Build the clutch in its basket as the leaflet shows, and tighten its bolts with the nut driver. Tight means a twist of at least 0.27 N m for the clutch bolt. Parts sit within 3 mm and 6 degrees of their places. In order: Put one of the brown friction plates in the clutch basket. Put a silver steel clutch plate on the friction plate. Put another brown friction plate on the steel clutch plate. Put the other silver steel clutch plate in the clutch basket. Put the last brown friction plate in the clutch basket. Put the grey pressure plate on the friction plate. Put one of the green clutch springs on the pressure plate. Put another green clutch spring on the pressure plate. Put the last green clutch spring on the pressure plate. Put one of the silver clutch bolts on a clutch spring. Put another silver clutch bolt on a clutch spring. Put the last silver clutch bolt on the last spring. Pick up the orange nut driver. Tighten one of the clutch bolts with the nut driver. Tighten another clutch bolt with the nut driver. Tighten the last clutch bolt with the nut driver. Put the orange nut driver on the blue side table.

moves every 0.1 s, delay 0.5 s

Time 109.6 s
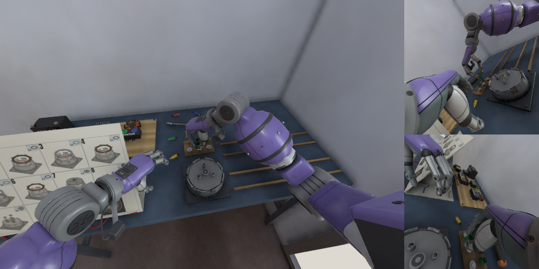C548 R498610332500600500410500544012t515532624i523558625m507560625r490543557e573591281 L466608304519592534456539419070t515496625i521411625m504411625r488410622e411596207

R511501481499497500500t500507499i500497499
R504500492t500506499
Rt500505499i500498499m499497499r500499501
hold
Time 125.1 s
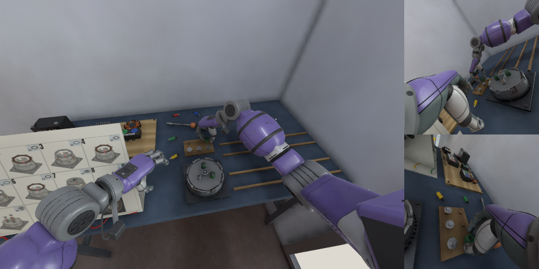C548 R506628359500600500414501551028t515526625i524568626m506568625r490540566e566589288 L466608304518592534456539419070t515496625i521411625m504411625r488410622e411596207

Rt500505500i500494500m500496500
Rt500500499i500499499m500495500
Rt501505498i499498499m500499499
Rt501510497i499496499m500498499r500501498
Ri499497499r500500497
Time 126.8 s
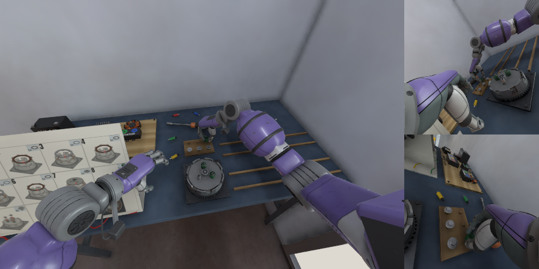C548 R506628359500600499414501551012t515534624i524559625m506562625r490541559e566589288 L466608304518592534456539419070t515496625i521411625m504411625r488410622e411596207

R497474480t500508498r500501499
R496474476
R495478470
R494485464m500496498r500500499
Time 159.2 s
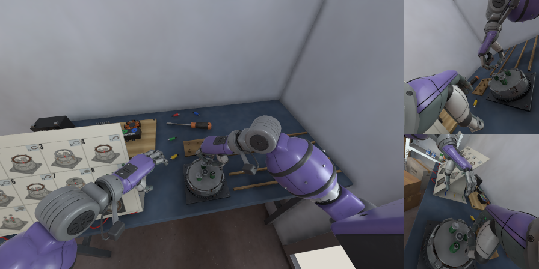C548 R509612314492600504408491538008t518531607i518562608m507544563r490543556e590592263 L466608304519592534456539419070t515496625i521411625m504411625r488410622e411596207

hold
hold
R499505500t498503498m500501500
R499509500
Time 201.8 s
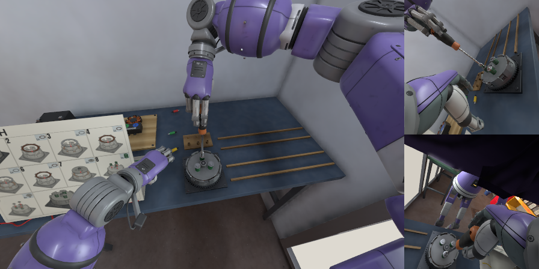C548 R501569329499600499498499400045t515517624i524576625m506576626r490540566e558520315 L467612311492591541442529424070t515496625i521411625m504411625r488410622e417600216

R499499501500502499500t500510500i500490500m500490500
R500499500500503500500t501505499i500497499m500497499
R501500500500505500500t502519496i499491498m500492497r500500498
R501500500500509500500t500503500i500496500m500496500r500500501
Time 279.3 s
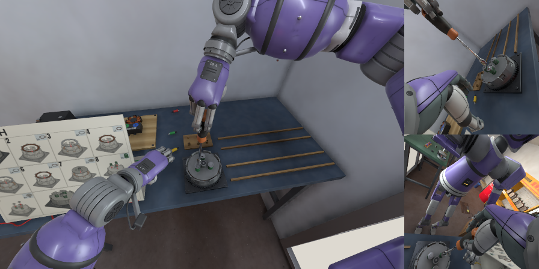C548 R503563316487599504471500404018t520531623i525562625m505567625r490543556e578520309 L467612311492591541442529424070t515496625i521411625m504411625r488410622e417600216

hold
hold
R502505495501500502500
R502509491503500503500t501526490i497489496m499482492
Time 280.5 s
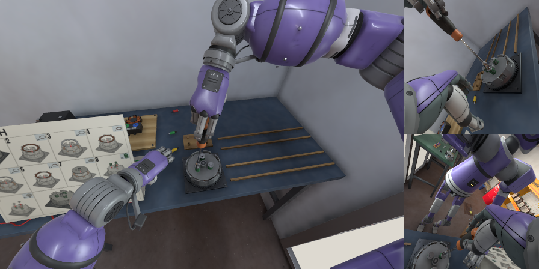C548 R503567313484599506472502404018t520531623i524562625m504567625r490543556e582522308 L467612311492591541442529424070t515496625i521411625m504411625r488410622e416600216

R498502498496545504500i498488496m501482492
R498502499496544504500
R498502499496543504500
R497502500496541503500e511490487
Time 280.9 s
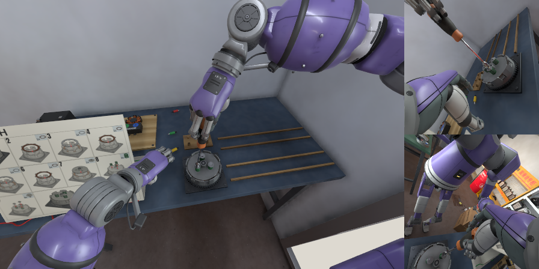C548 R503567313484598509437497422018t520531623i524562625m504567625r490543556e592522302 L467612311492591541442529424070t515496625i521411625m504411625r488410622e416600216

R494501502495540502500
R491501505495539500500
R489501507494541499500
R489501508495542498500
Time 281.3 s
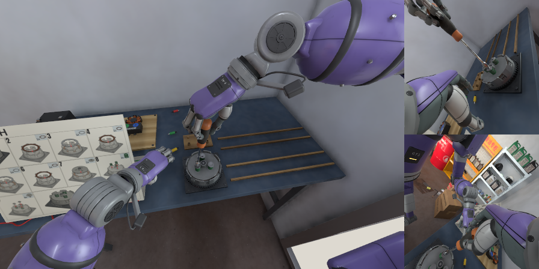C548 R502567312487598513404491473018t520531623i524562624m504567625r490543556e602521293 L467612311492591541442529424070t515496625i521411625m504411625r488410622e416600216

R489502508495542498500e462480523
R489502508496543497500
R492502507498543498500
R495502504499542499500
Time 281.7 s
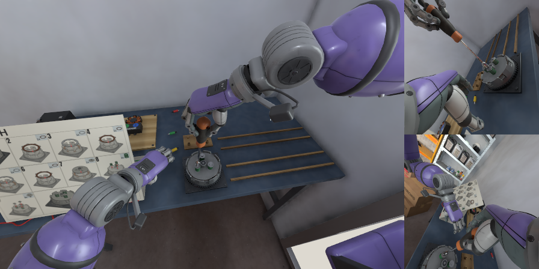C548 R500567313493599513405490529018t520531623i524562624m504567625r490543556e600516295 L467612311492591541442529424070t515496625i521411625m504411625r488410622e416600216

R498502503500542500500e450485515
R499503503500542499500
R499503503500542499500
R499502502500543499500e452492507
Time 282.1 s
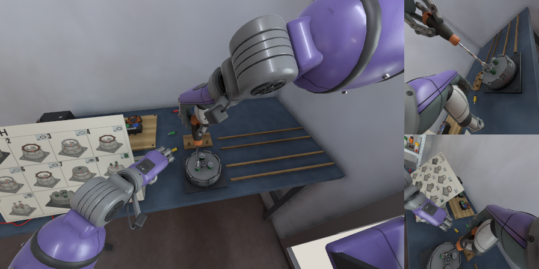C548 R496567316502600507437496578018t520531623i524562624m504567625r490543556e583508304 L467613311492591541442529424070t515496625i521411625m504411625r488410622e417600216

R500503502500542499500e454481499
R500503503500542499500e456473491 Le500498498
R501503503500542499500e459474488
R501503503500542499500e462478487
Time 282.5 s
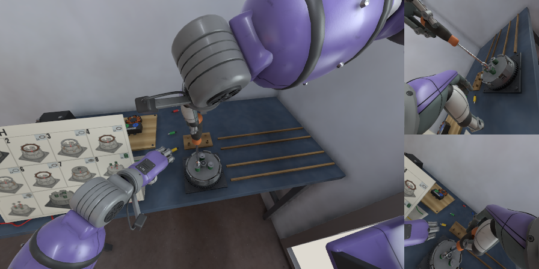C548 R495566317505600504491497600018t520531623i524562624m504567625r490543556e564503309 L467612311492591541442529424070t515496625i521411625m504411625r488410622e417600216

R501503502500536499500e471486490
R501504502500529500500
R501504501500517499500
hold
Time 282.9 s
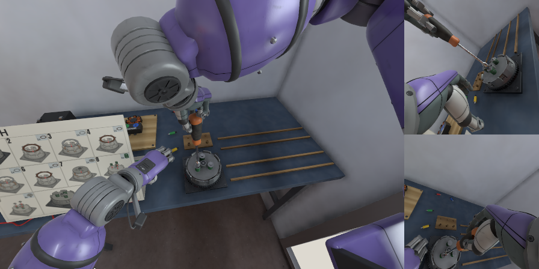C548 R495567318507600500549497587018t520531623i524562624m504567625r490543556e547494307 L467613312492591541442529424070t515496625i521411625m504411625r488410622e417600216

R501504500500502499500
hold
R500503500
R500496500500499500500
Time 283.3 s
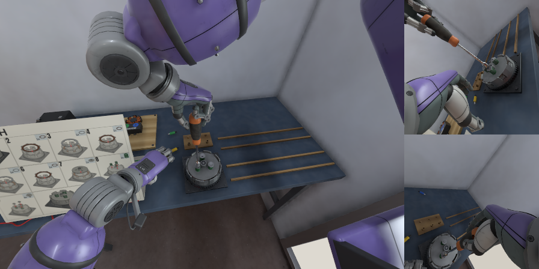C548 R495567319506600497583497556018t520531623i524562624m504567625r490543556e539490304 L467612311492591541442529424070t515496625i521411625m504411625r488410622e417600216

R500488500500497500500
R501488500500489500500
R501493499499479501500t499527489i497489496m501481491
R501498499499468501500
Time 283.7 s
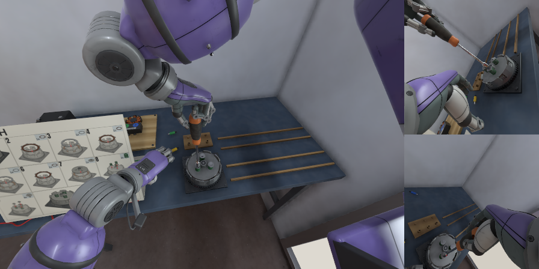C548 R496567319506600497584496554018t520531623i524562624m504567625r490543556e539490304 L467612311492591541442529424070t515496625i521411625m504411625r488410622e417600216

R501499499499460501500e531495498
R501499499499454502500
R502499499499450502500
R502500498499448502500e557510496
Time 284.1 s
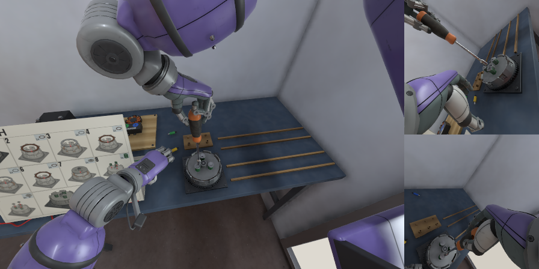C548 R496563318506600497578497562018t520531623i524562625m504567625r490543556e543488303 L467612311492591541442529424070t515496625i521411625m504411625r488410622e417600216

R502499498499447502500
R502498499498448502500
R502499499498448503500e557529489
R502500500499449503500
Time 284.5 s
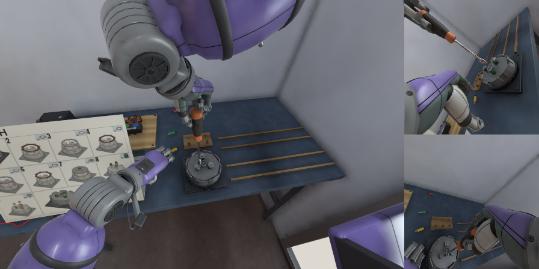C548 R496563318505600499530499595019t519531623i524562625m505567625r490543556e558489303 L467612311492591541442529424070t515496625i521411625m504411625r488410622e417600216

R503499499500453503500
R504499500501454502500e528521490
R506500499503455502500
R507501499504456503500e516528499
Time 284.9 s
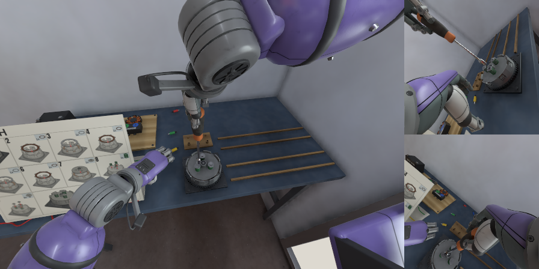C548 R496562317503600500457501590019t519531623i524562625m505567625r490543556e583497299 L467612311493591541442529424070t515496625i521411625m504411625r488410622e417600216

R507500499504455503500e509542506
R508501499504453502500e501542511
R509501499505450502500
R509502498505448503500
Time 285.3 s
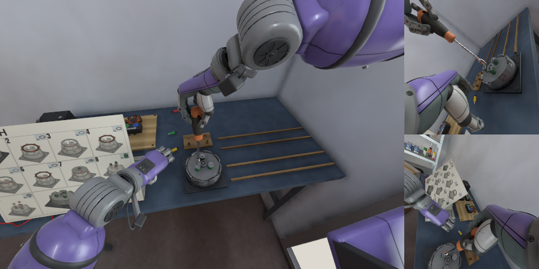C548 R498562317499600502410499543019t519531623i524562625m505567625r490543556e595506295 L467612311492591541442529424070t515496625i521411625m504411625r488410622e417600216

R508500498505447503500
R508501498505448503500e474506518
R507501499505455502500e475501516
R506500499504462501500e477500513
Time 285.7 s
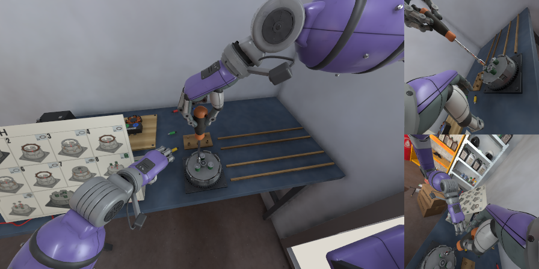C548 R501563316493600505402494480019t519531623i524562625m505567625r490543556e596521299 L467612311492591541442529424070t515496625i521411625m504411625r488410622e416600216

R505501499503471500500e482501510
R503499500503480500500e488499506
R502501500501490500500
hold
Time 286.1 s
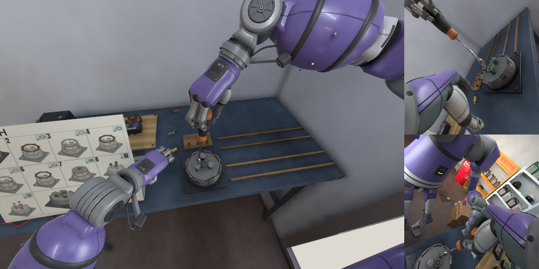C548 R504563316484599504440494420019t519531623i524562625m505567625r490543556e588525305 L467612311492591541442529424070t515496625i521411625m504411625r488410622e417600216

hold
hold
hold
R499506502
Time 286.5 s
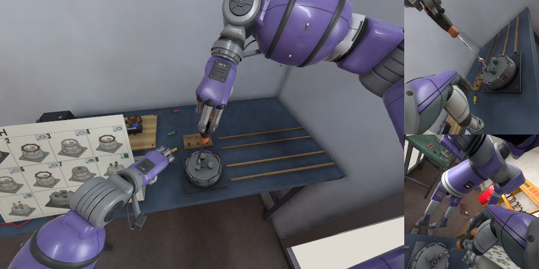C548 R506563315481598502473497404019t519531623i524562625m505567625r490543556e582525308 L467612311492591541442529424070t515496625i521411625m504411625r488410622e417600216

R499511504
R499512504
R500509502501502500500
R500505500500508500500
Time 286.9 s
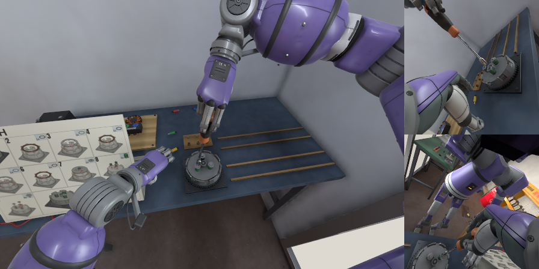C548 R506563315481598501474497403019t519531623i524562625m505567625r490543556e582525308 L467612311492591541442529424070t515496625i521411625m504411625r488410622e417600216

R500502499498516500500
R499501499496526500500e522499488
R499501499496535501500
R499501498495540501500
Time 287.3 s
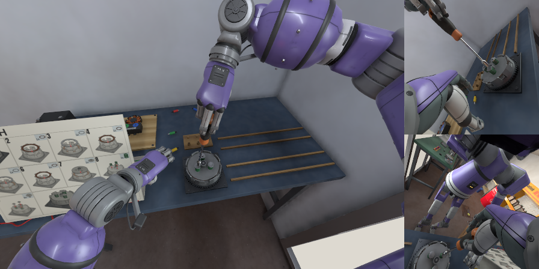C548 R505567316481598502474497403019t519531623i524562625m505567625r490543556e582527308 L467612311492591541442529424070t515496625i521411625m504411625r488410622e417600216

R499502498495543501500
R498501498494544501500e529496477
R497501499494544501500
R497499499495542501500
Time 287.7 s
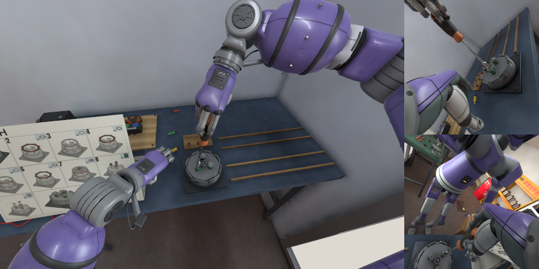C548 R505567316482598504449494414019t519531623i524562624m505567625r490543556e589527304 L467612311492591541442529424070t515496625i521411625m504411625r488410622e417600216

R497499499495541500500
R493499500496539499500
R489499501496538497500e492484505
R486499501496539495500e482479514
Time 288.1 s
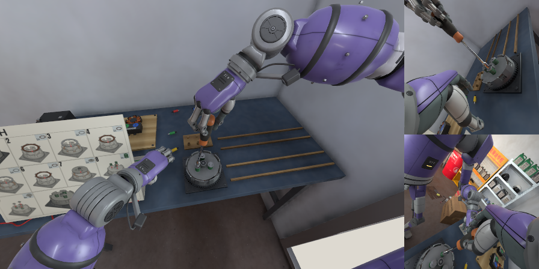C548 R505568316484599506410488459019t519531623i524562624m505567625r490543556e601526295 L467612311492591541442529424070t515496625i521411625m504411625r488410622e416600216

R486499501496541494500
R486500502498541495500
R486500503499542495500
R489500503499542496500
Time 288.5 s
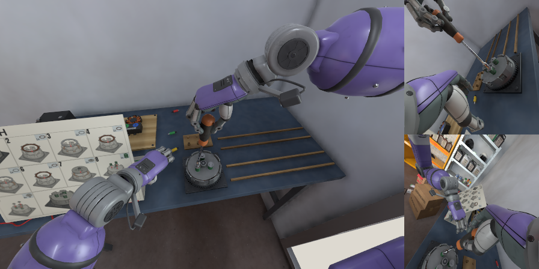C548 R502568316490599508402489515019t519531623i524561624m505567625r490543556e603522293 L467612311492591541442529424070t515496625i521411625m504411625r488410622e416600216

R494499502500542498500e452481519
R498499502501543500500e455484515
R500500502501543500500
R499500502500542500500t501527489i498490497e457490510
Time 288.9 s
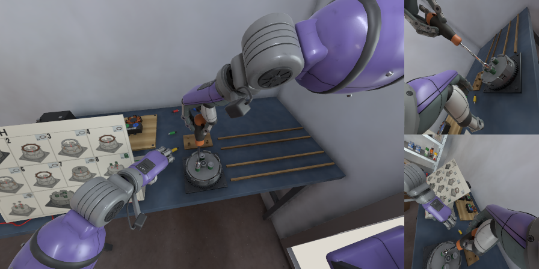C548 R497568316501600506425497566019t519531623i524561624m505567625r490543556e588515303 L467612311492591541442529424070t515496625i521411625m504411625r488410622e417600216

R499500502500542500500e456480503
R500500502500542500500e457468495
R501500502500542500500e459465490 Le500501499
R501500502500542500500e460469487
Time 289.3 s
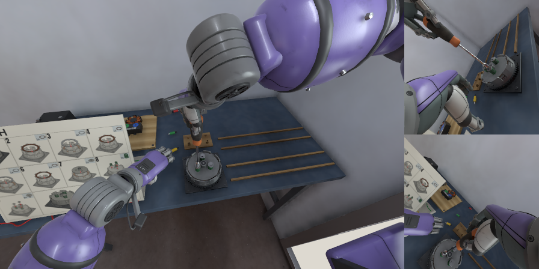C548 R496567317506600503475499597019t519531623i524562624m505567625r490543556e570509310 L467612311492591541442529424070t515496625i521411625m504411625r488410622e417600216

R501500502500541500500e464474486
R501500502501535500500e473484490
R501501502501529500500
R501501501500518499500
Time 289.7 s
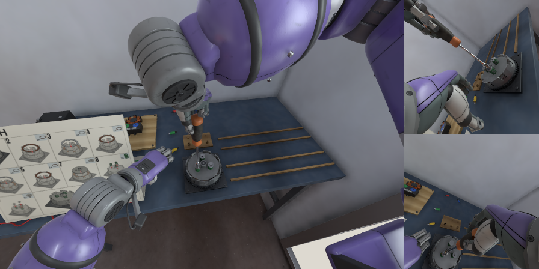C548 R495568318506600499534499594019t519531623i524562625m505567625r490543556e553498309 L467612311492591541442529424070t515496625i521411625m504411625r488410622e417600216

Rt501526490i498491497
hold
hold
R500501500500499500500t500516495i499494498m500488495
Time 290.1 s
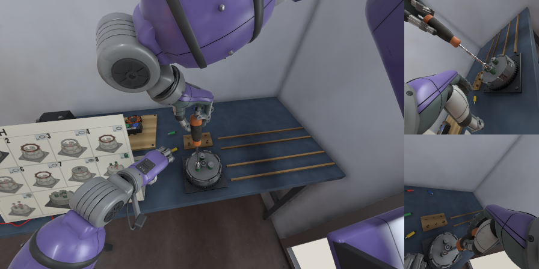C548 R496567318504600497578499563019t519531623i524562625m505567625r490543556e542491305 L467612311492591541442529424070t515496625i521411625m504411625r488410622e417600216

R500501500500498500500t500503499i500499499m500498499
R500501500500495500500t500499500i500501500m500501500
R500500500500491500500t500499500i500502500m500501500
R501500499501488501500t500498500i500502500m500501500
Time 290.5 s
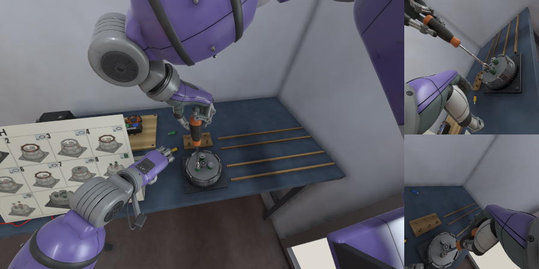C548 R496568318505600496584498554019t519531624i524562625m505567625r490543556e541492305 L467612311492591541442529424070t515496625i521411625m504411625r488410622e417600216

R502500498501484502500t500498500i500503500m500502500
R502500498501471503500t499492500i500509500m501507499r500499503e522494497
R502500498501458503500t497489501i500511501m501510500r500499505
R503500498501451503500t497492501m501506500r500499505
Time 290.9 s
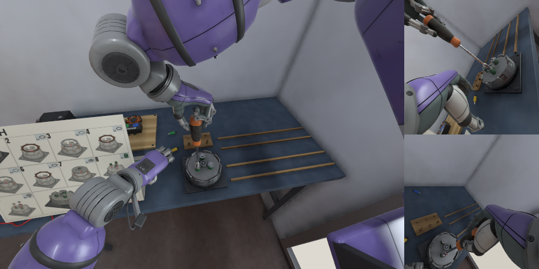C548 R496568318505600496581499558022t519529624i524563625m504569625r490543556e542492305 L467612311492591541442529424070t515496625i521411625m504411625r488410622e417600216

R503500498500448503500m501501500r500499506e554505495
R502500499500448502500m501498500r500499505
R501500499500448501500t499500500r500499504
R500500500500449500500e555520490
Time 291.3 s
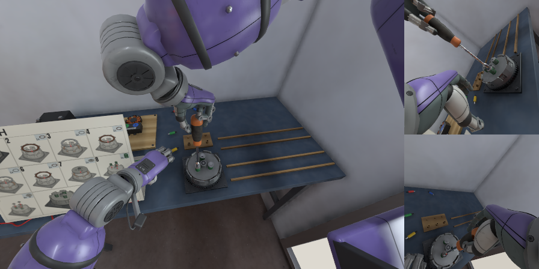C548 R496568318503600499558500581033t518523624i524570625m505574625r490542557e551490304 L467612311492591541442529424070t515496625i521411625m504411625r488410622e417600216

R500500501500449500500
R500500501500451500500e541518487
R501501501499454500500
R500500501499457501500
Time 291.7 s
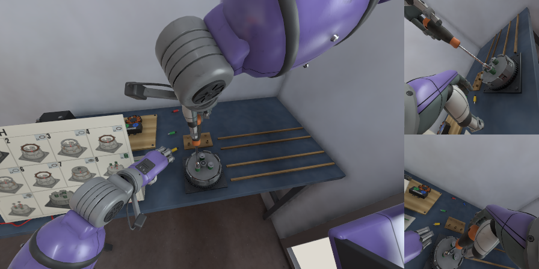C548 R497568317500600500490500599044t516517625i524576626m506577625r490541565e573494302 L467612311492591541442529424070t515496625i521411625m504411625r488410622e417600216

R500500501500460501500
R499500501500460501500e506526507
R499500501500457500500e499539514
R500500501500455500500e493540517
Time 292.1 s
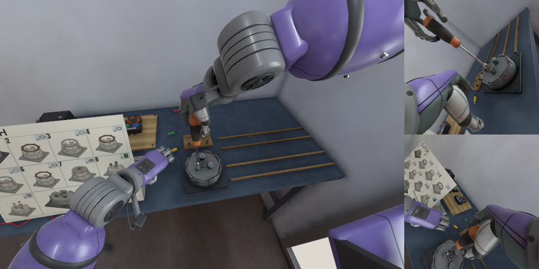C548 R497568317501600500426500568044t515517625i524576626m506576625r490540566e589501297 L467612311492591541442529424070t515496625i521411625m504411625r488410622e417600216

R501500501500452500500
R500501500500449500500
R499500499500447500500e465511521
R499500499500448500500
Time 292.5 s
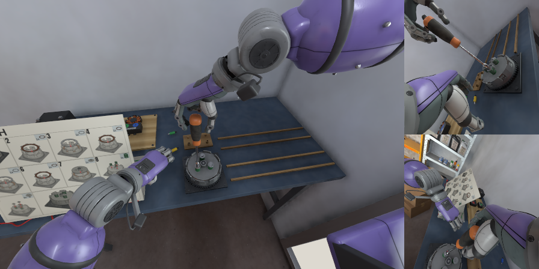C548 R497568317500600500401500516044t515517625i524576626m506576625r490540566e592512300 L467612311492591541442529424070t515496625i521411625m504411625r488410622e417600216

R500500500500448500500e457504518
R500501500501449500500
R500501500501448499500e454495512
R499501500501450499500
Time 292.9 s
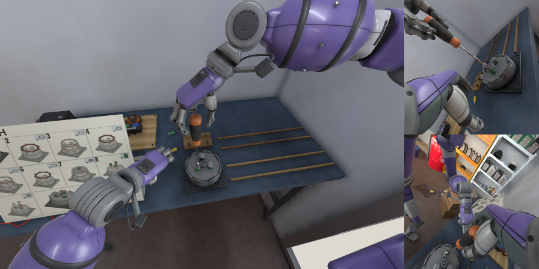C548 R497568317500600500413500450044t515517625i524576626m506576625r490540566e583522307 L467612311492591541442529424070t515496625i521411625m504411625r488410622e417600216

R499499500501467499500
R500500500501486499500
Re498495499
hold
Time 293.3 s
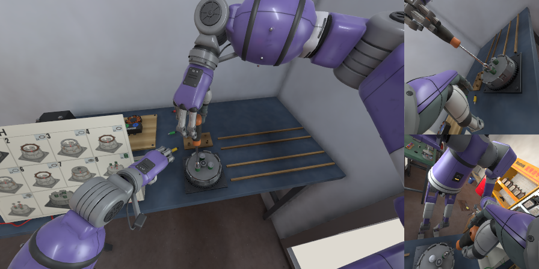C548 R497568317499600499469499405044t515517625i524576626m506576625r490540566e565523314 L467612311492591541442529424070t515496625i521411625m504411625r488410622e417600216

hold
hold
hold
R500500501500501500500t500506500i500494500m500495500
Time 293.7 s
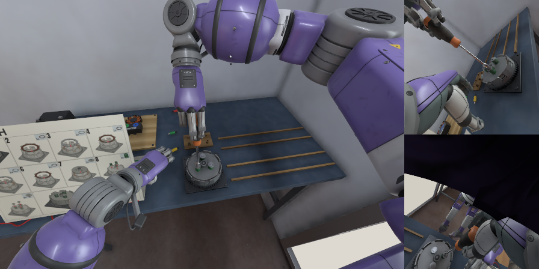C548 R497568317500600499509500400044t515517625i524576626m506576625r490540566e558522315 L467612311492591541442529424070t515496625i521411625m504411625r488410622e417600216

R500500501500502500500t500511500m500490500
R500500501500504500500t500505500i500494500m500493500
R500500500500505500500t500505500i500494500m500495500
R500500500500509500500t500508498i499496499m500497499
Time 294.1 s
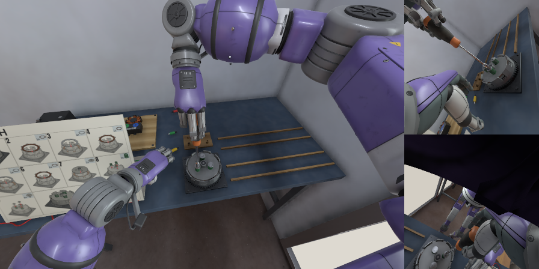C548 R497568317500600500508500400044t515517625i524576626m506576625r490540566e558521315 L467612311492591541442529424070t515496625i521411625m504411625r488410622e417600216

R500500500500515500500t502525492i498490497m499490496r500500498
R500500500500532500500t504537484i498484494m499483492r500500497e527499495
R500500500500548500500t503533487m499484493
R501499500500558500500i498483495m500483493r500500497e551496484
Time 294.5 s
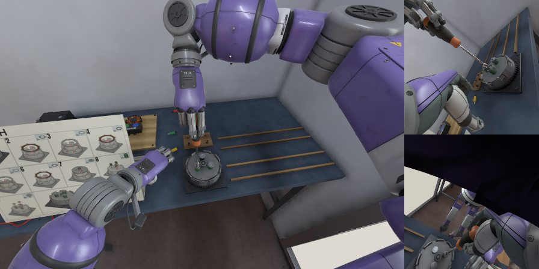C548 R497568318500600500504500400030t515524625i524569626m506569625r490540566e559522315 L467612311492591541442529424070t515496625i521411625m504411625r488410622e417600216

R501499500500559501500t503530489i497485496r500500497
R500499500500559501500t502527490i498487496m500486495e548490477
R500499500500558501500t502523492i498490497m499488496r500501497
R500499500500554501500t502519494i499492498m499490497e530481478
